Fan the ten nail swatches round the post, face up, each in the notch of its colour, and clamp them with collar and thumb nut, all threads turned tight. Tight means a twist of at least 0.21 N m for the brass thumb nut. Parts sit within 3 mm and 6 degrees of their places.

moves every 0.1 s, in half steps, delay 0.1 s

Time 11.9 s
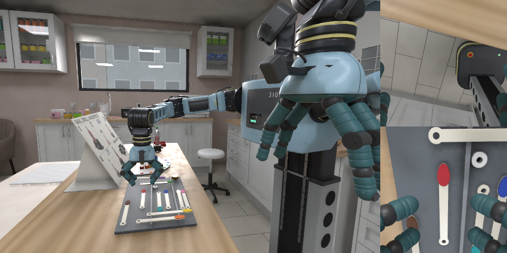C509 R465574416500600500598500518038t519474611i519528613m481528613r481472613e487512489 L543522316500600500458500591112t519566631i519434631m481434631r481566631e619474314

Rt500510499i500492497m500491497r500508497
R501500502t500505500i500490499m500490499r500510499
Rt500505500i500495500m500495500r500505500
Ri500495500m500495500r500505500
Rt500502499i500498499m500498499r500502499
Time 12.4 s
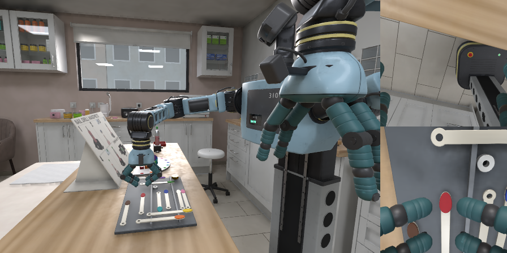C509 R464575416500600500598500518018t519484609i519517609m481517609r481482609e487512489 L543522316500600500458500591112t519566631i519434631m481434631r481566631e619475314

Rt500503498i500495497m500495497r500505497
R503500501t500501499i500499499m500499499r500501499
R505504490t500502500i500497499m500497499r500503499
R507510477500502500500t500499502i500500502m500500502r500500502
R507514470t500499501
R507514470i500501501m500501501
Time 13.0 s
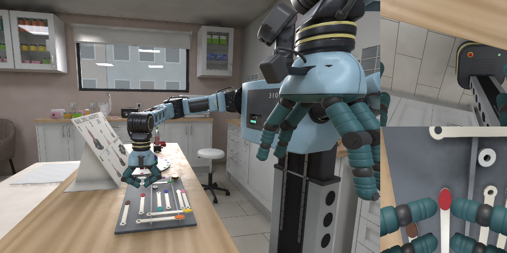C509 R465577414500600500598500518010t519487609i519514608m481514608r481486608e487513488 L543522316500600500458500591112t519566631i519434631m481434631r481566631e619475314

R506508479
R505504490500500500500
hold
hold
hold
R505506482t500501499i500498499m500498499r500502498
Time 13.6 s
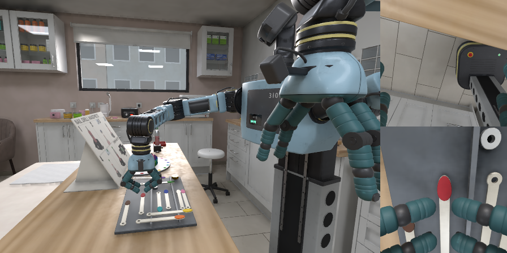C509 R466578411500600500598500517012t519486609i519514609m481514609r481486609e487514484 L543522316500600500458500591112t519566631i519434631m481434631r481566631e619475314

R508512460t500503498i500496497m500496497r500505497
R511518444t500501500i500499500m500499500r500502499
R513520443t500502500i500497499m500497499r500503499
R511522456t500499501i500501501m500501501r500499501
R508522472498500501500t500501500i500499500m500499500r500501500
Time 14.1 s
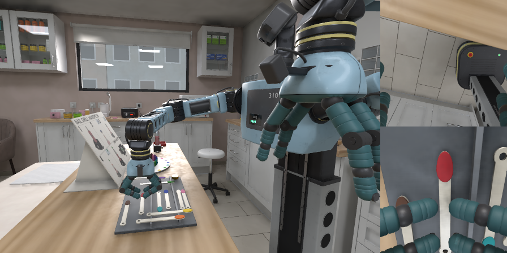C509 R467581403500600501598500517008t519488608i519512608m481512608r481489608e488515476 L543522316500600500458500591112t519566631i519434631m481434631r481566631e619474314

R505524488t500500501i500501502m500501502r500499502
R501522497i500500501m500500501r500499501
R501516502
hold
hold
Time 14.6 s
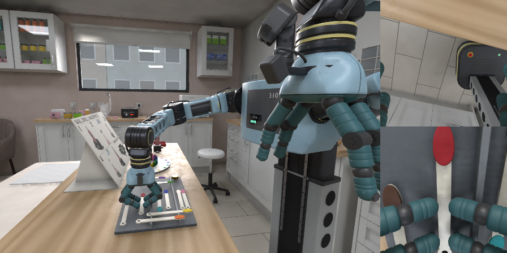C509 R468585400500600500598500517007t519488609i519512609m481512609r481488609e489518472 L543522316500600500458500591112t519566631i519434631m481434631r481566631e619475314

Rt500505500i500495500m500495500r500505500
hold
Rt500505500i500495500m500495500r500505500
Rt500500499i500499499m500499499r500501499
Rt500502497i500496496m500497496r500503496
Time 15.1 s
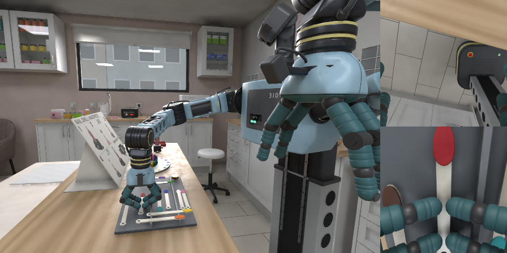C509 R468585400500600500598500517002t519491610i519510610m481509610r481491610e489518472 L543522316500600500458500591112t519566631i519434631m481434631r481566631e619475314

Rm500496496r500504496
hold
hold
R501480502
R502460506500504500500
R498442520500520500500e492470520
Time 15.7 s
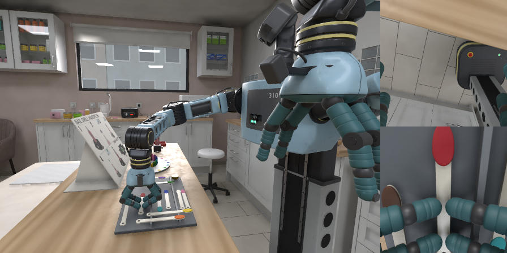C509 R468584400500600500598500517002t519491609i519509609m481509609r481491609e489517473 L543522316500600500458500591112t519566631i519434631m481434631r481566631e619475314

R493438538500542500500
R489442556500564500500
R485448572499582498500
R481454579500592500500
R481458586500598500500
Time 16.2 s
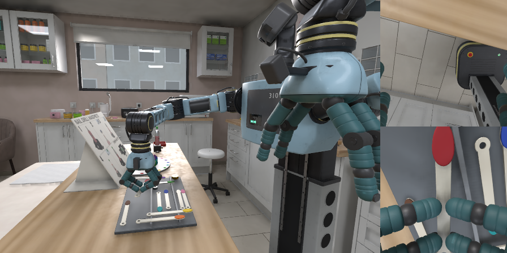C509 R466574407500600499599500488002t519491609i519509609m481509609r481491609e487513481 L543522316500600500458500591112t519566631i519434631m481434631r481566631e619475314

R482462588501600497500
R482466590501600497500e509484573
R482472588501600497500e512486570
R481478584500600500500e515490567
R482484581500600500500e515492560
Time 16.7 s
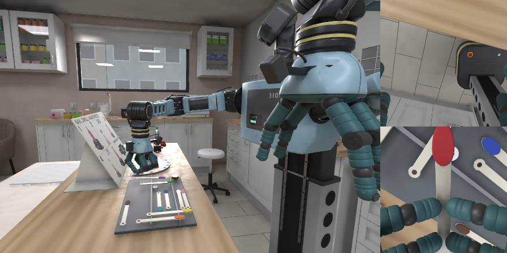C509 R462566425500600499564500423002t519491609i519509609m481509609r481491609e489509499 L543522316500600500458500591112t519566631i519434631m481434631r481566631e619474314

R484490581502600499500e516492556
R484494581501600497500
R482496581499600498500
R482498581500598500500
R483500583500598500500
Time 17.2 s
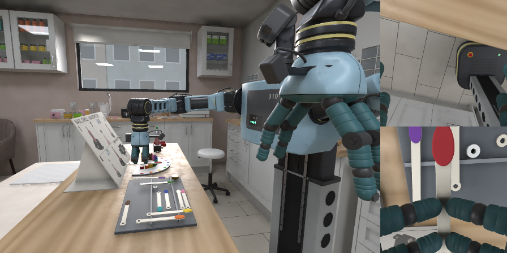C509 R458564439500600500507500400002t519491609i519509609m481509609r481491609e492509509 L543522316500600500458500591112t519566631i519434631m481434631r481566631e619475314

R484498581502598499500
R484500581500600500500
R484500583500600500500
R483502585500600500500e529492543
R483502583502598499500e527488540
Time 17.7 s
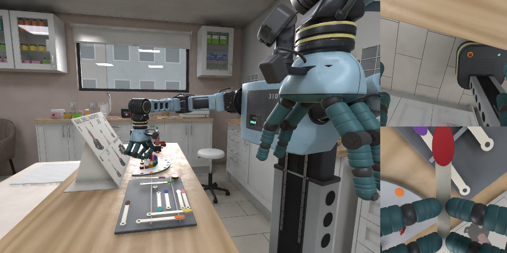C509 R454565457500600500436499423002t519491609i519509609m481509609r481491609e499508521 L543522316500600500458500591112t519566631i519434631m481434631r481566631e619475314

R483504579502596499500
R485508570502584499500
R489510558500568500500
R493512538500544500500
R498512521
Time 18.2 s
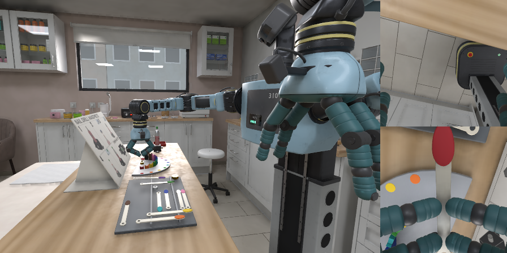C509 R451566470500600500405500468002t519491609i519509609m481509609r481491609e503507527 L543522316500600500458500591112t519566631i519434631m481434631r481566631e619475314

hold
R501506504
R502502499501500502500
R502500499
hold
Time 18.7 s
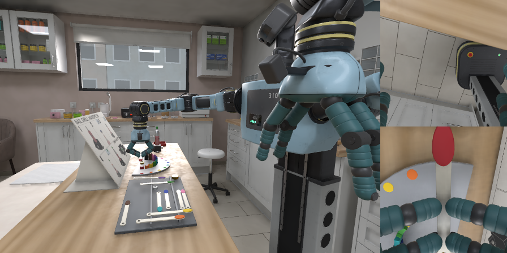C509 R450568473500600500402500478002t519491609i519509609m481509609r481491609e504507528 L543522316500600500458500591112t519566631i519434631m481434631r481566631e619475314

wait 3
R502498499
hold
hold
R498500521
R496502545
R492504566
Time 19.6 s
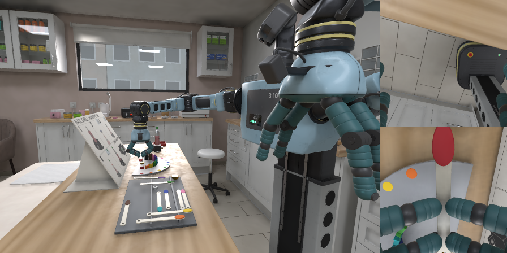C509 R450568474500600500403500478002t519491609i519509609m481509609r481491609e504507528 L543522316500600500458500591112t519566631i519434631m481434631r481566631e619475314

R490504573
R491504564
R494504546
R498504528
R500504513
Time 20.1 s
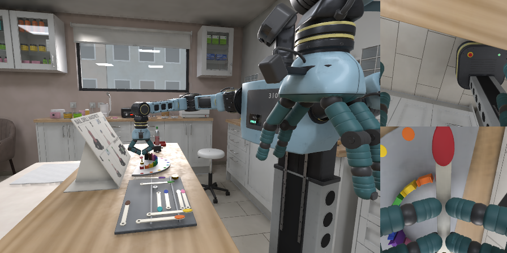C509 R448569486500600500403500478002t519491609i519509609m481509609r481491609e508507533 L543522316500600500458500591112t519566631i519434631m481434631r481566631e619475314

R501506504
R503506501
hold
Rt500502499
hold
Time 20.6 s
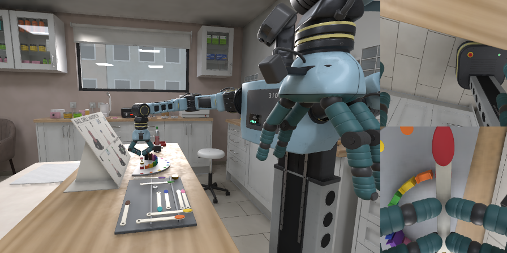C509 R448570487500600500403500478002t519491609i519509609m481509609r481491609e509507533 L543522316500600500458500591112t519566631i519434631m481434631r481566631e619475314

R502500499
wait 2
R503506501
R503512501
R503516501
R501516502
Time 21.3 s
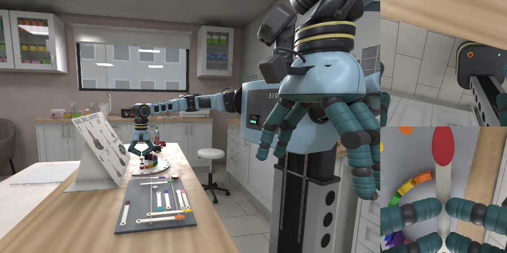C509 R448571487500600500403500478002t519491609i519509609m481509609r481491609e509507533 L543522316500600500458500591112t519566631i519434631m481434631r481566631e619475314

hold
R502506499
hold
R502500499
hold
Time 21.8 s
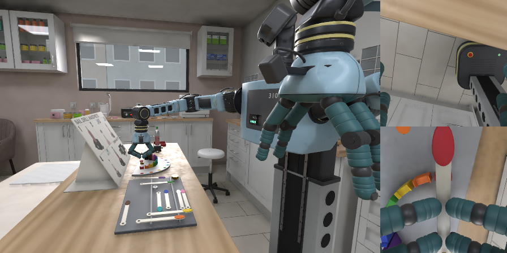C509 R448573487500600500403500478002t519491609i519509609m481509609r481491609e509508533 L543522316500600500458500591112t519566631i519434631m481434631r481566631e619475314

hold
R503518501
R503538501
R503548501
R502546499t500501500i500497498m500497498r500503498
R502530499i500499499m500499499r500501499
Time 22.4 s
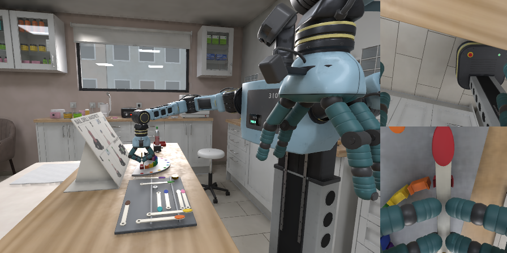C509 R448580487500600500403500478002t519491609i519509609m481509609r481491609e508509532 L543522316500600500458500591112t519566631i519434631m481434631r481566631e619475314

R503516501t500499500i500501500m500501500r500499500
Rt500497500i500504500m500504500r500497500
Rt500496500r500496500
Rt500496500m500504500r500496500
Ri500502500
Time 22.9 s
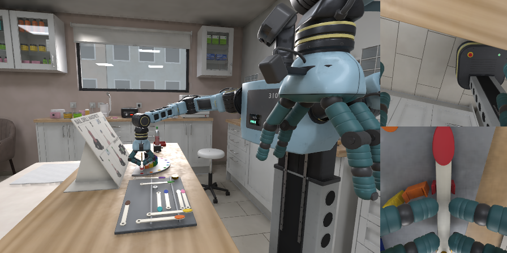C509 R448582487500600500403500478008t519488609i519512609m481512609r481488609e508510532 L543522316500600500458500591112t519566631i519434631m481434631r481566631e619475314

hold
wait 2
R502472499
R502444499
R503414495
R508402487499496498500
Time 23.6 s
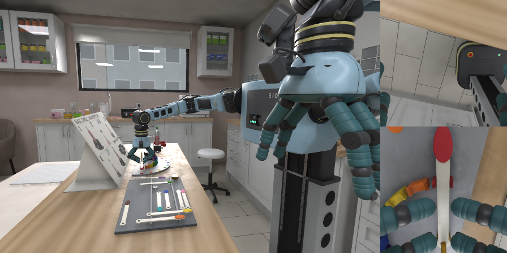C509 R448577487499600500403499478012t519486609i519514609m481514609r481486609e508509532 L543522316500600500458500591112t519566631i519434631m481434631r481566631e619475314

R522416451499480498500
R537440413499462498500e476490478
R551468377500450500500e463496463
R560484359500442500500
R563494350500440500500
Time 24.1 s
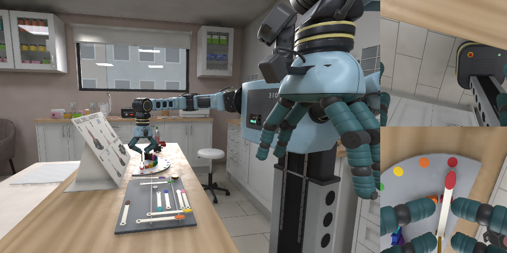C509 R454564470500600500411500455012t519486609i519514609m481514609r481486609e504507529 L543522316500600500458500591112t519566631i519434631m481434631r481566631e619474314

R566498346500438500500
R566498346500438500500
R566498346499436498500
R566500346499436498500e446508391
R566502346497436499500e453504385
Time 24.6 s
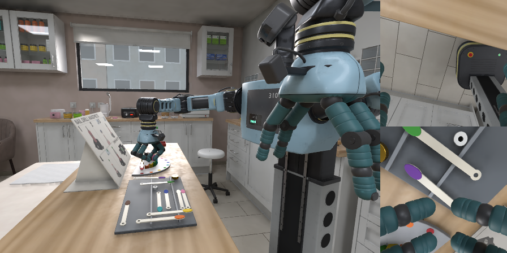C509 R467564439500600501438501422012t519486609i519514609m481514609r481486609e493509511 L543522316500600500458500591112t519566631i519434631m481434631r481566631e619474314

R564506347498436501500
R565514349498438501500
R565520349498438501500
R566528351498440501500
R564536352497440499500
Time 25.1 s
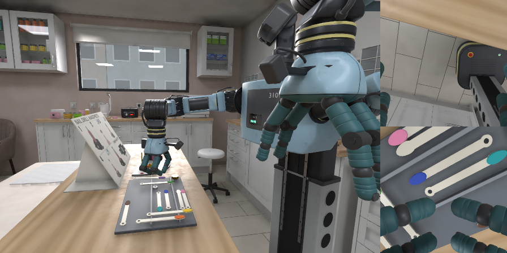C509 R479566411500600501473501404012t519486609i519514609m481514609r481486609e487511490 L543522316500600500458500591112t519566631i519434631m481434631r481566631e619474314

R562540358497442499500e516518360
R555540371498446501500e525514374
R549536390496454501500e529512388
R538528414496464501500
R527520439496474501500
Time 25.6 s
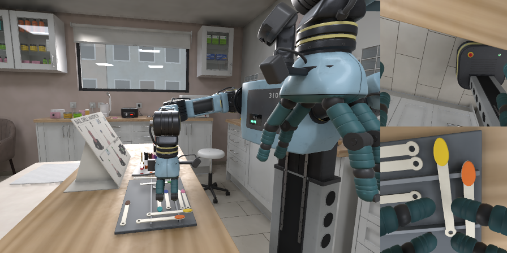C509 R490574385501600501510501401012t519486609i519514609m481514609r481486609e490514463 L543522315500600500458500591112t519566631i519434631m481434631r481566631e619474314

R514512464
R507506483498492501500
hold
hold
hold
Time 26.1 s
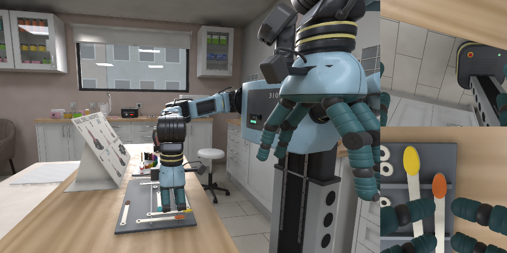C509 R493576378500600500519500402012t519486609i519514609m481514609r481486609e494515455 L543522316500600500458500591112t519566631i519434631m481434631r481566631e619474314

hold
hold
R499500504
R500500506
hold
R499498504
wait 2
R477510501
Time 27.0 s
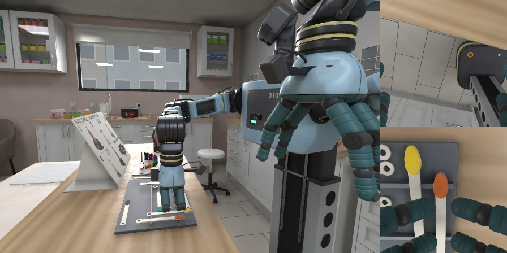C509 R492576379500600500519500402012t519486609i519514609m481514609r481486609e493515455 L543522316500600500458500591112t519566631i519434631m481434631r481566631e619474314

R456520499500502500500
R442528497
R443530499498502501500
R458528501499502503500
R477526501
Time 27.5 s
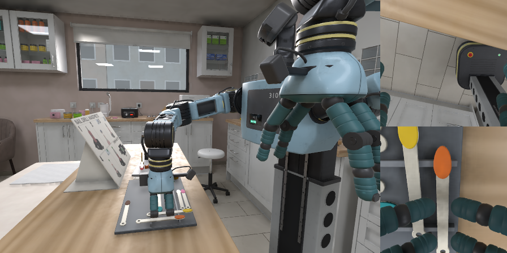C509 R485580378501600500518500402012t519486609i519514609m481514609r481486609e494517454 L543522316500600500458500591112t519566631i519434631m481434631r481566631e619474314

R490518501
hold
hold
Rt500505500i500495500m500495500r500505500
hold
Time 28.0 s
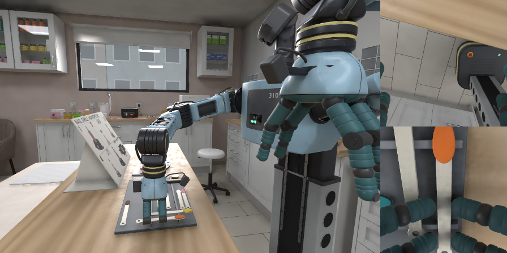C509 R482583378500600500518500402012t519486609i519514609m481514609r481486609e495518453 L543522316500600500458500591112t519566631i519434631m481434631r481566631e619474314

Rt500505500r500505500
Rt500505500i500495500m500495500r500505500
Rt500499500i500501500m500495500r500505500
Rt500501499i500499499m500499499r500501499
Rt500502498i500497497m500497497r500503497
